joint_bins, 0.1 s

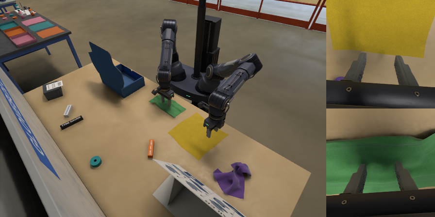R joints -57 46 -30 95 5 55 35, 414 38 826, -1 0 -100, -9 -100 0, 49. L joints 48 36 52 71 -48 86 -99, 506 428 901, 0 0 -100, -98 18 0, 49. Torso joints 390. Base. Camera 1095 649 1675, -52 -49 -70, -64 77 -6

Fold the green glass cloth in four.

129 129 128 128 128 127 128 113 128 128 128 128 128 128 128 114 128 128 128 128
